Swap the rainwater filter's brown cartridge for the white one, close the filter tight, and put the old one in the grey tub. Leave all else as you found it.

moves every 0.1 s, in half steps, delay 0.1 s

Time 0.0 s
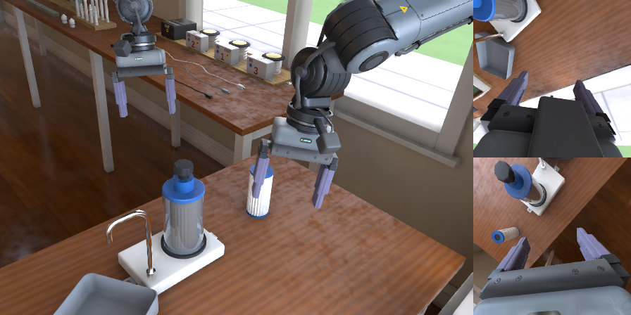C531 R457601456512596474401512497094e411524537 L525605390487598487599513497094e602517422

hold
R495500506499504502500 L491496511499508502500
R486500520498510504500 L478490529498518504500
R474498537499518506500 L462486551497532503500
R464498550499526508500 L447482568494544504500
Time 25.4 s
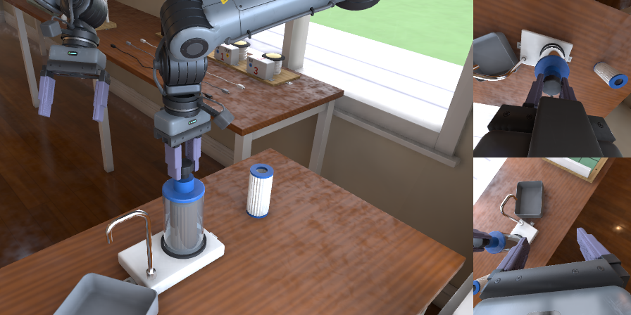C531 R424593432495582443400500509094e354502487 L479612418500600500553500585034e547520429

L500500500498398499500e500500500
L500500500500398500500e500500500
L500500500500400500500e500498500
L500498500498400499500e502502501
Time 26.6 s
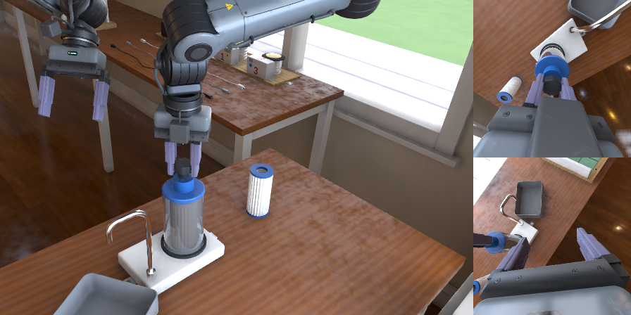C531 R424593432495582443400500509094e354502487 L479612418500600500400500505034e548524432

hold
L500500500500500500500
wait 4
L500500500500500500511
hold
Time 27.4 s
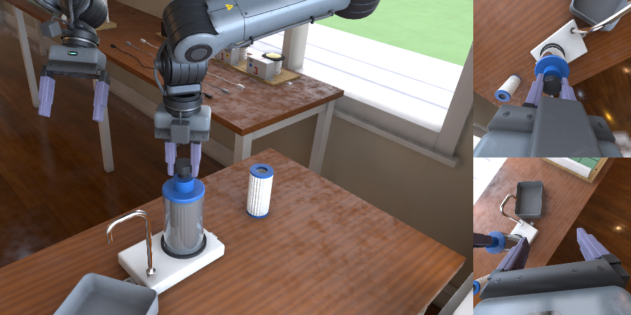C531 R424593432495582443400500509094e354502487 L479612418500600500400500504034e548524432

hold
hold
hold
hold
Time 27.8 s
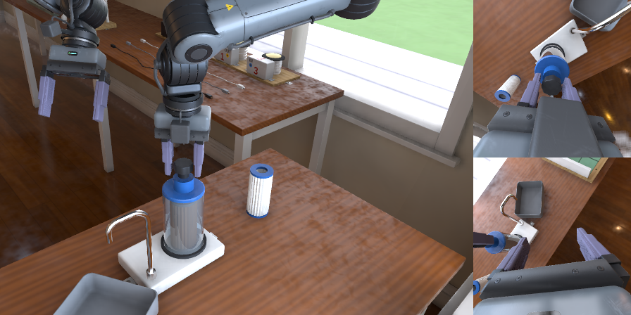C531 R424593432495582443400500509094e354502487 L479612418500600500400500504045e548524432

L500498500500520500500
L500496500500562500500
L500494500500590500500e491458472
L500496500500600500500
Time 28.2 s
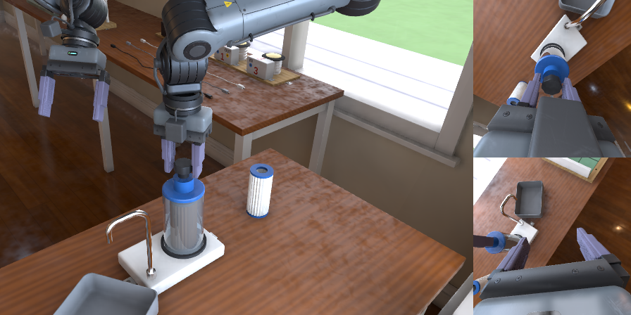C531 R424593432495582443400500509094e354502487 L479611418500600500410500543045e548519429

L500500500500600500500e489464480
L501502503501600498500
L500500500500600500500
L500500500500600500500
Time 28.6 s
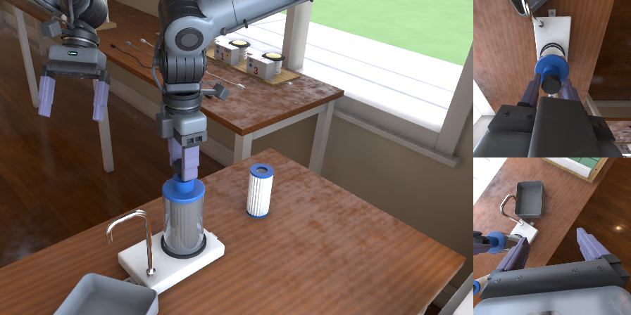C531 R424593432495582443400500509094e354502487 L479612418500600500466500594045e545512425

L500500500500600500500
L498500499500600500500
L500500500501600498500
L500500500501602498500
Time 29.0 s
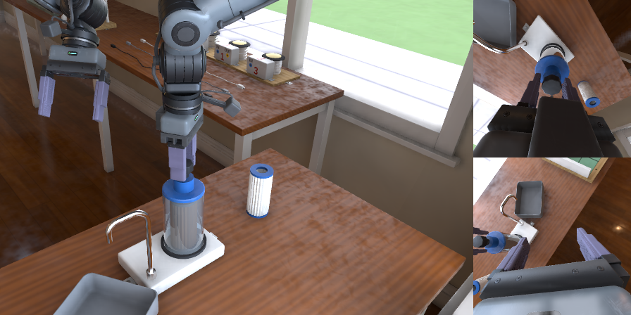C531 R424593432495582443400500509094e354502487 L479612418501600500542500591045e543506422

L500500500502600501500
L502500501502600501500
L500500500500600500500e478462490
L498500499500600500500
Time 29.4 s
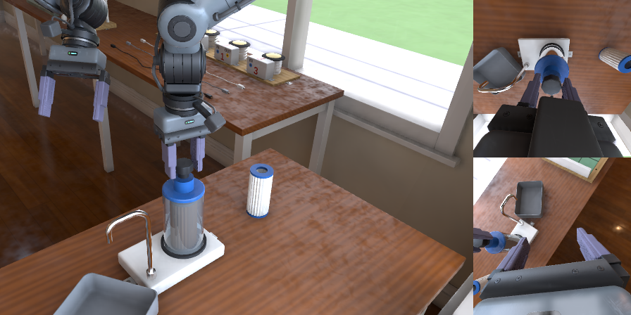C531 R424593432495582443400500509094e354502487 L479612418500600500594500535045e539499420

L501500498500600500500
L502500501500602500500e496490498
L500500500500602500500e502506501
L500500500500600500500e502504501
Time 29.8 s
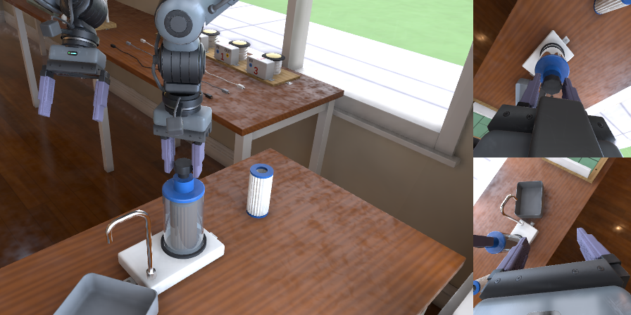C531 R424593432495582443400500509094e354502487 L479612418500600500591499459045e536496420

L500500500500600500500e500498500
L500500500502600501500e498500499
L500500500502600501500e503500499
L500500500500600500500e500502500
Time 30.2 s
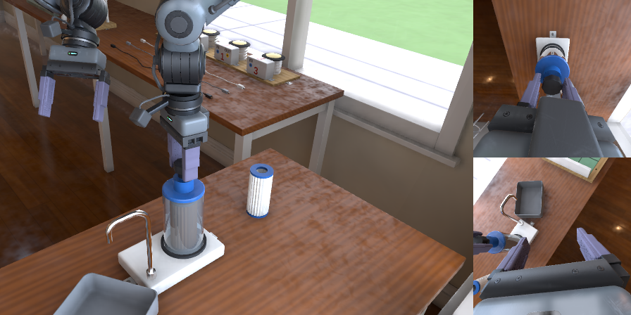C531 R424593432495582443400500509094e354502487 L479612418500600500536500407045e536495420

L500500500500602500500e496500500
L500500500500602500500e500502500
L501500498500580500500
L500502500500540500500
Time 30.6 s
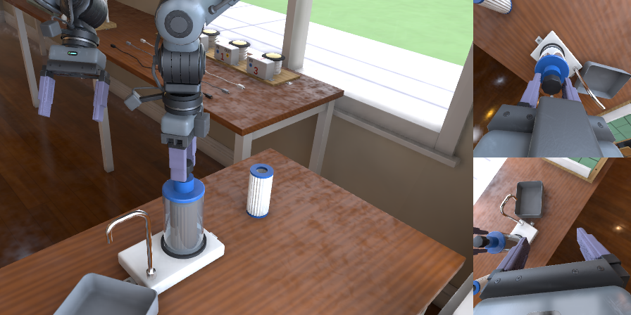C531 R424593432495582443400500509094e354502487 L479612418500600500466500406045e536495420

hold
hold
hold
L500498500500500500460
L500498500500500500460
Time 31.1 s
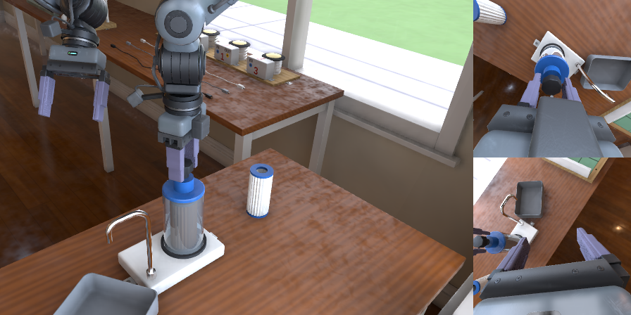C531 R424593432495582443400500509094e354502487 L479612418500600500462500408045e535494420

L500500500500500500460
hold
L500500500500500500490
L500500500500500500490
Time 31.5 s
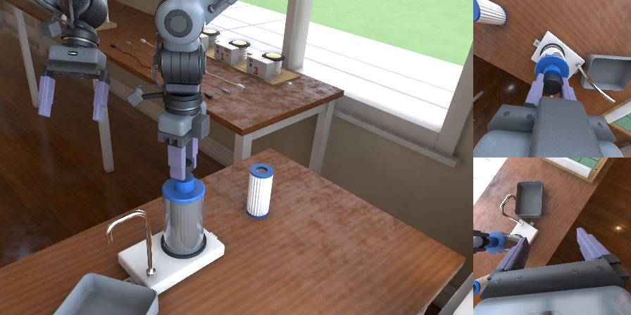C531 R424593432495582443400500509094e354502487 L479612418500600500461500408034e536494420

L500500500500480500490
L500500500500438500500
L500500500500410500500
L500500500500402500500
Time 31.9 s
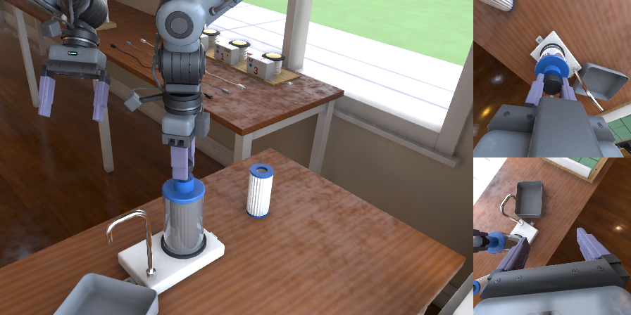C531 R424593432495582443400500509094e354502487 L479612418500600500501500400034e538498420

L500500500500400500500
L500500500500398500500
L500500500500398500500
L500500500500400500500
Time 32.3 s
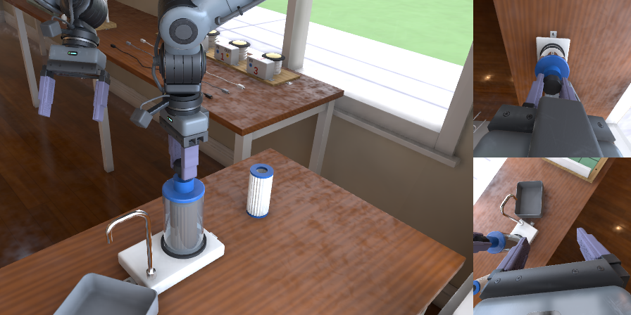C531 R424593432495582443400500509094e354502487 L479612418500600500571500430034e543506422

L500500500498400499500
L500500500498400499500
L500500500500400500500
L500500500500400500500
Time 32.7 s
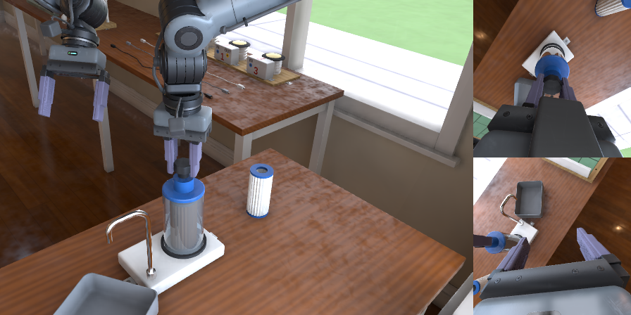C531 R424593432495582443400500509094e354502487 L479612418500600500600500500034e546513425

L500500500498398499500
L500500500500398500500
L500500500500400500500e503518512
L500500500500400500500e500506504
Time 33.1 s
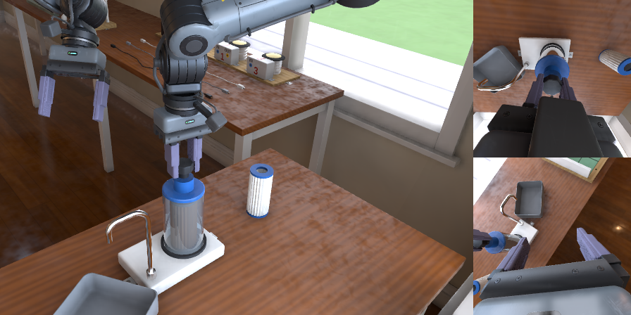C531 R424593432495582443400500509094e354502487 L479612418500600500571500570034e547519429

L500500500500400500500e498500499
L500500500500400500500e500502500
L500500500500400500500e500500500
L500500500500398500500e500500500
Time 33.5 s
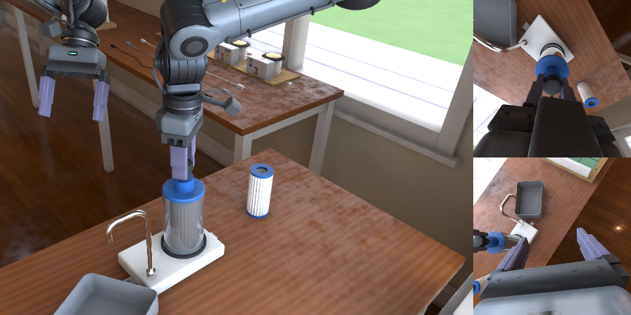C531 R424593432495582443400500509094e354502487 L479612418500600500502500600034e547519429

L500500500500398500500e500498500
L500498500500398500500e499494497
L500498500500400500500e499496497
L500496500498400499500e501500498
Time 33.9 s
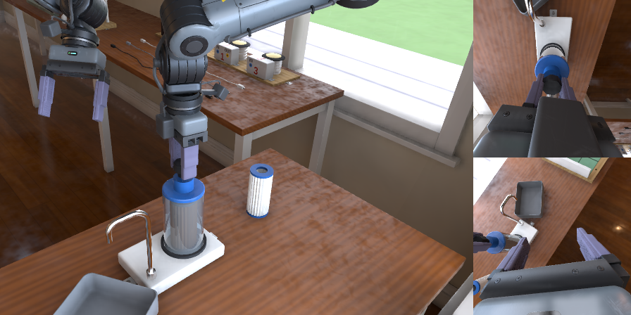C531 R424593432495582443400500509094e354502487 L479612418500600500431500572034e547519429

L500496500498398499500
L500494500500398500500
L500494500500420500500e502514510
L500494500500460500500
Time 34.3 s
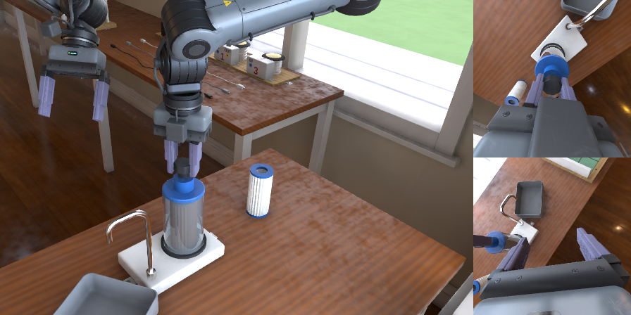C531 R424593432495582443400500509094e354502487 L479612418500600500400500509034e548522431

hold
hold
L500500500500500500500
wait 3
L500500500500500500511
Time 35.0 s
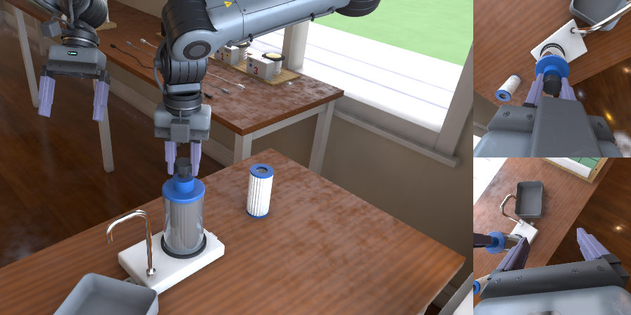C531 R424593432495582443400500509094e354502487 L479612418500600500400500504034e548522431

hold
hold
hold
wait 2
L500500500500502500500
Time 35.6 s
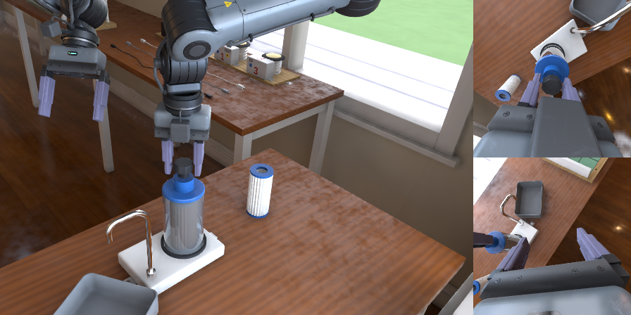C531 R424593432495582443400500509094e354502487 L479612418500600500400500504045e548522431

L500498500500532500500
L500496500500572500500
L500496500500594500500
L500498500500600500500
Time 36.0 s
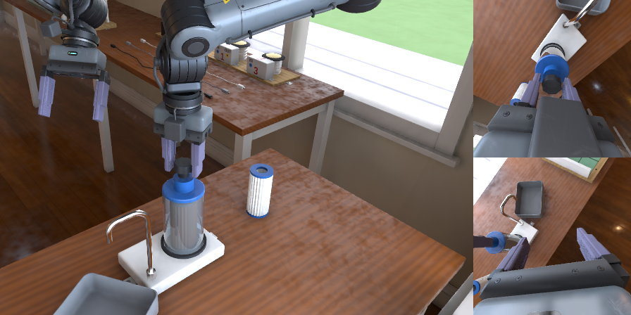C531 R424593432495582443400500509094e354502487 L479611418500600500413500549045e548519429

L500500500500600500500e491468481
L500500500500600500500
L500498500500600500500
L499500502501600498500
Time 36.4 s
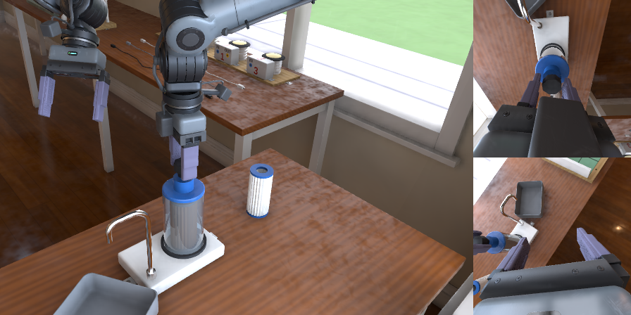C531 R424593432495582443400500509094e354502487 L479611418500600500472500596045e546513425

L500500500501602498500
L501500498500602500500e487466485
L500500500500600500500
L500500500502598501500
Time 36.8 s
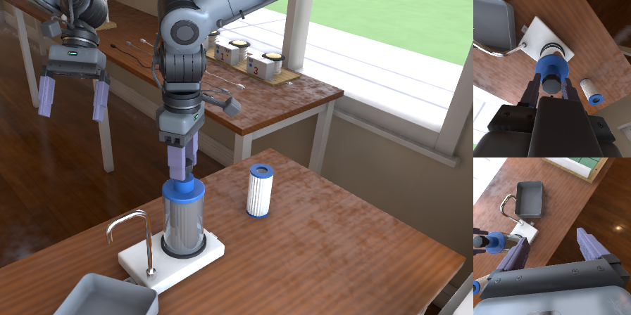C531 R424593432495582443400500509094e354502487 L479611418501600499548500588045e543506422

L499500502502600501500
L500500500500602500500e478462490
L500500500500600500500
L501500498500600500500
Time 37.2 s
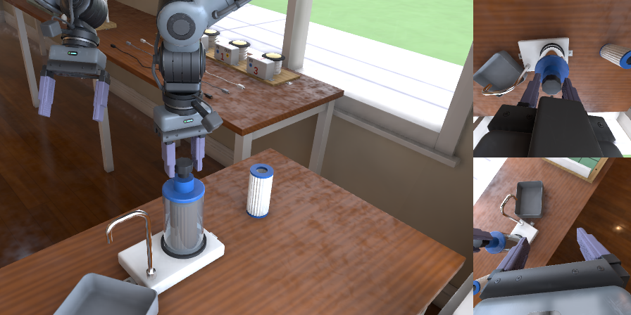C531 R424593432495582443400500509094e354502487 L479611418500600500592500538045e540500421

L500500500500600500500e482478496
L500500500500600500500e492488499
L500500500500600500500e498496499
L500500500500600500500e500502500
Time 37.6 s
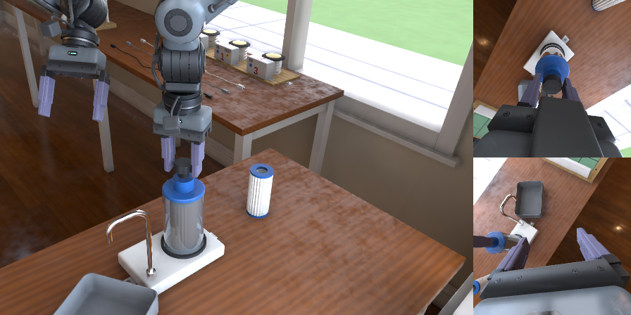C531 R424593432495582443400500509094e354502487 L479611418500600500589500454045e536495420

L500500500500600500500e500504500
L500500500500600500500e500502500
L500500500501600498500e502500501
L500502500503600499500e502500501
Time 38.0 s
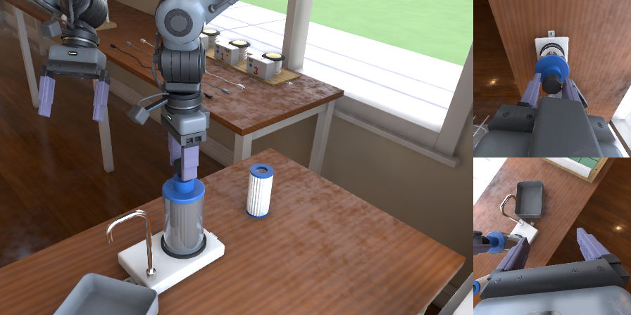C531 R424593432495582443400500509094e354502487 L479611418501600499531499405045e536495420

L500502500502602501500e500502500
L500500500500600500500e500498500
L500500500500570500500
L500500500500528500500e500500500
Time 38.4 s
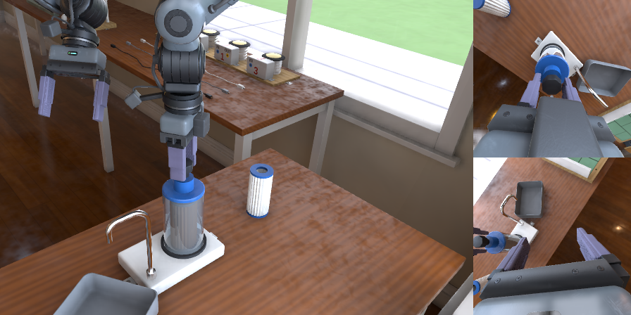C531 R424593432495582443400500509094e354502487 L479612418500600500464500407045e536495420

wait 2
L500500500500500500460
L500500500500500500460
L500500500500500500460
hold
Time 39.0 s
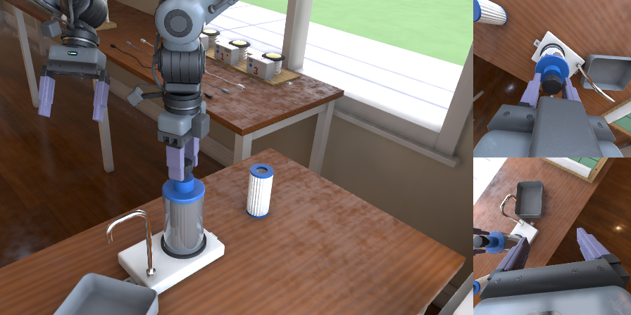C531 R424593432495582443400500509094e354502487 L479612418500600500462500408045e536495420

L500500500500500500460
hold
L500500500500498500500
L500500500500468500500
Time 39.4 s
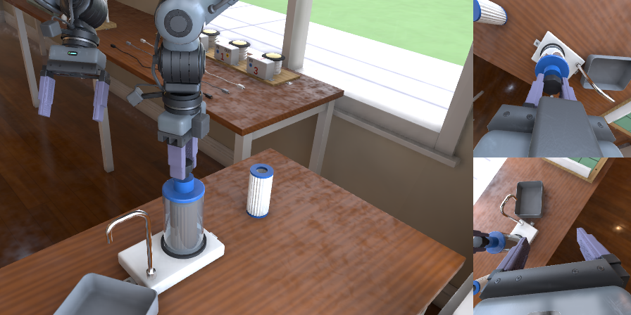C531 R424593432495582443400500509094e354502487 L479612418500600500462500407034e536495420

L500500500500428500500
L500500500500406500500
L500500500500400500500
L500500500498398499500
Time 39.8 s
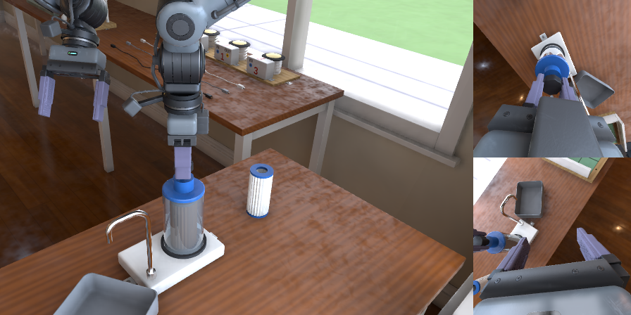C531 R424593432495582443400500509094e354502487 L479612418500600500526500403034e541502421

L500500500498400499500
L500500500498400499500
L500500500498400499500
L500500500498400499500
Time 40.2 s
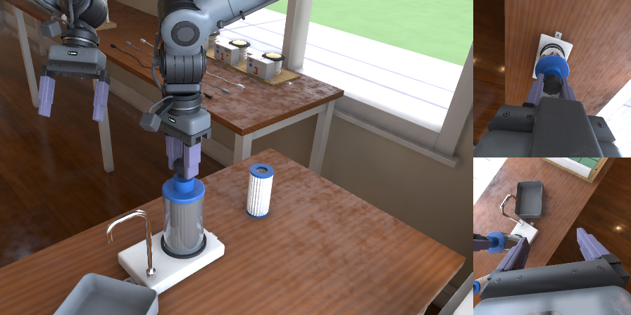C531 R424593432495582443400500509094e354502487 L479611418500600501586500449034e544509424

L500500500498398499500
L500500500498398499500
L500500500498400499500
L500500500500400500500
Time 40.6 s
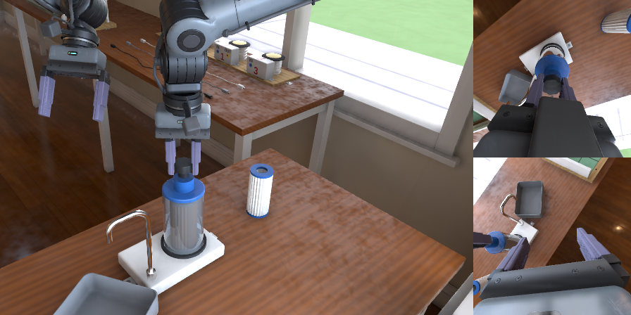C531 R424593432495582443400500509094e354502487 L479611418500600500597500525034e547516427

L500500500500400500500e499512506
L500500500500400500500e497502501
L500500500500398500500e498498499
L500500500500398500500e497500501
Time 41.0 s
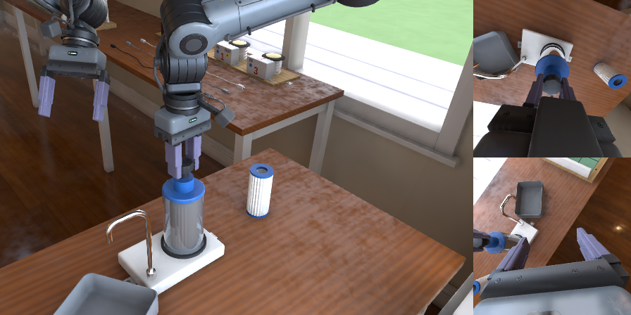C531 R424593432495582443400500509094e354502487 L479611418500600500551500586034e547518428

L500500500500400500500e498500499
L500500500500400500500e498500499
L500498500500398500500e499502502
L500498500500398500500e498498499
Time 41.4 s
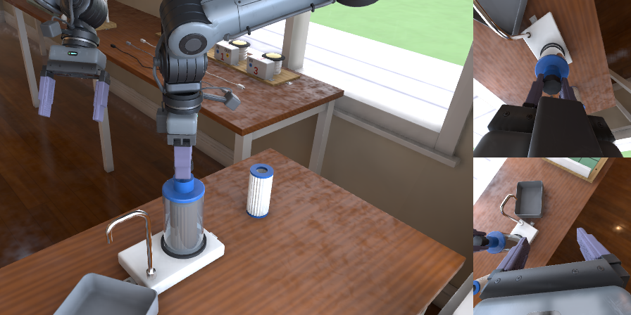C531 R424593432495582443400500509094e354502487 L479611418500600500476500597034e547518428

L500498500500400500500e499498497
L500496500500400500500e501498498
L500496500500400500500e499494497
L500496500500398500500
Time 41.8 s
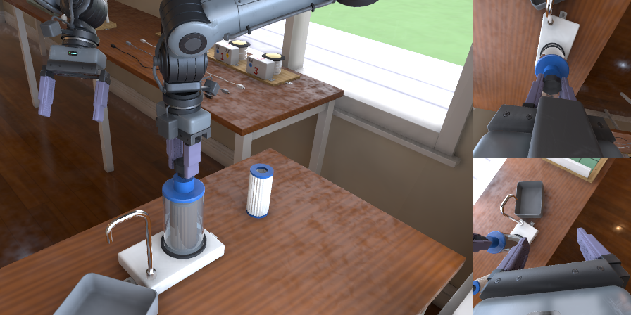C531 R424593432495582443400500509094e354502487 L479611418500600500415500553034e547517428

L500498500500400500500e502516510
L500498500500430500500
L498498499498472499500
hold
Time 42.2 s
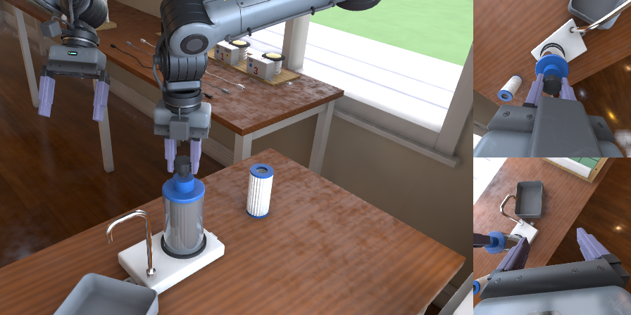C531 R424593432495582443400500509094e354502487 L479610418500600500400500504034e548520429

L499500502500500500500
R500500500500500500472
R517504497500494500500 L502486501
R540508494500486500500 L503466499e507480485
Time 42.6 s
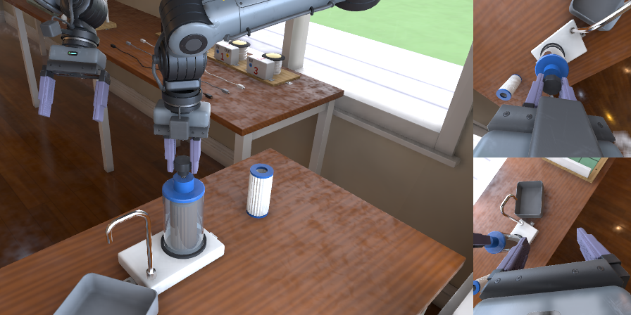C531 R426593431496582443400500507094e354503487 L479609418500600500400500504034e548520429

R568514491500478500500 L510452498e512460475
R591518489502472501500 L520446500498502499500e519446469
R603522485502468501500 L544456505495504498500e534444469
R606522485502466501500 L568474509490508493500e547446473
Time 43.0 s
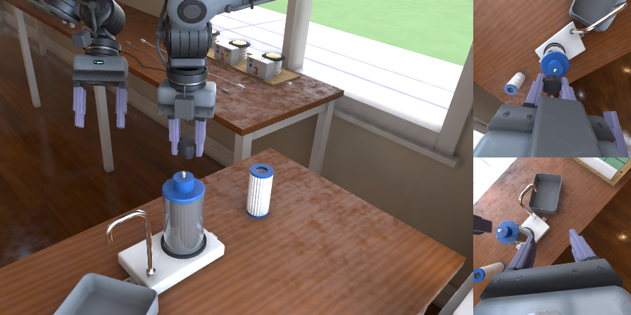C531 R444597429507582444401500487066e361512477 L484599419501600497400501506034e553509423

R604522488503464499500 L587486511488508492500
R604522488503464499500 L596490511485510493500e579494505
R597526485500468500500 L602492513485510493500e586504515
R588530485500470500500 L602490513486510492500e582502518
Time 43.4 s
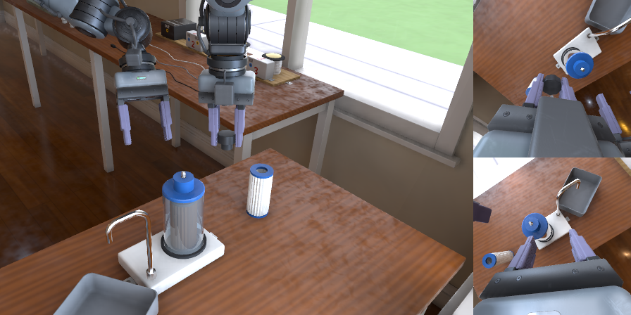C531 R467603426522583448408500461066e373521467 L505596421506599486401507513034e570505423

R566538480503478499500 L601490511486510492500e578492518
R542546471 L599490510484510493500
R526548472 L599490510484510493500
R516544474 L600490512486510492500
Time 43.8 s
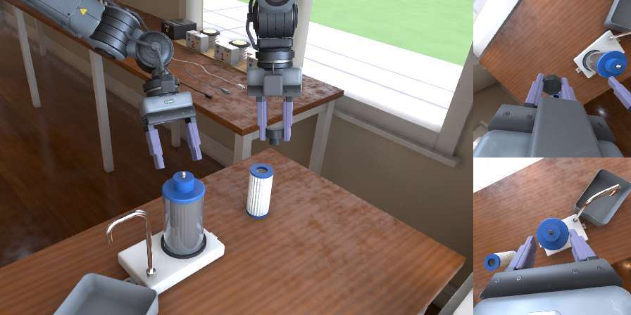C531 R478613420527583451412500452066e384527461 L528593424510596474403515519034e588503428

R512536479 L602490513486510492500
R507526484 L600490512484510493500e591476550
R503516493 L600490512484510493500e598470564
L598490512485510493500e609464589
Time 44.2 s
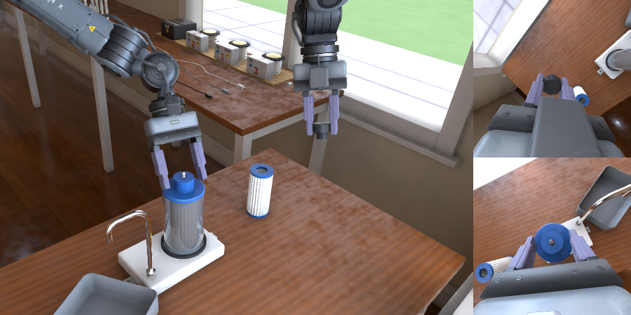C531 R480619416527583451412500452066e388529460 L550591427513591462406524525034e609498440

R500500500 L585492510487510494500e600458598
L565492507491508496500e580458594
L550494505493506497500
L548494506493506497500
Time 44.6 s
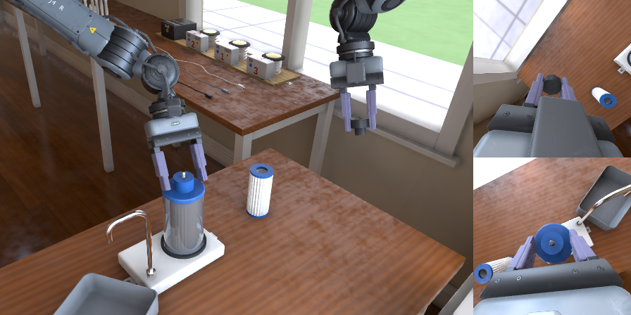C531 R480619416527583451412500452066e388529460 L566590429514588454409529528034e627489460

L546492505493506497500e548476597
L540492503492506499500e533486587
L524496500494504499500e517492550
hold
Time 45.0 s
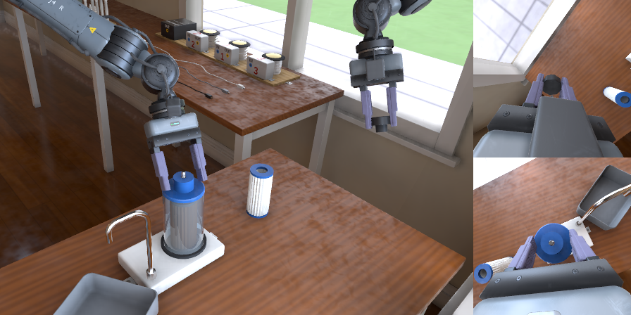C531 R480619417527583452412501452066e388529460 L575589430515585450410533529034e634485475

L497500497
hold
R502500501500500500460
R500500500500500500460
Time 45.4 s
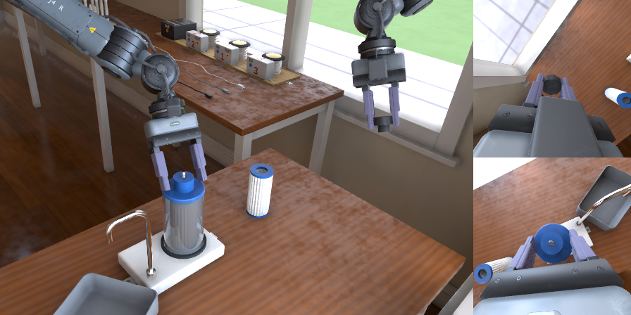C531 R480619416527583451412500452066e388529460 L575588430514585449410533529034e635485477

R500500500500500500460
hold
R500500500500500500460
R500500500500500500462
